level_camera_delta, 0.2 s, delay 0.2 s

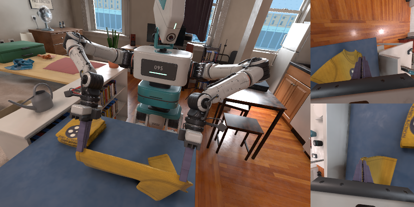R -242 468 414, -12 88 -46, 22 47 85, 3. L 137 469 318, -12 88 -46, -22 -48 -85, 3. Base. Camera 1442, 4 51 86, 100 -9 0

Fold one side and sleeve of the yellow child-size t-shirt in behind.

R507441501477500506499 L507441501476500506497 B500500500
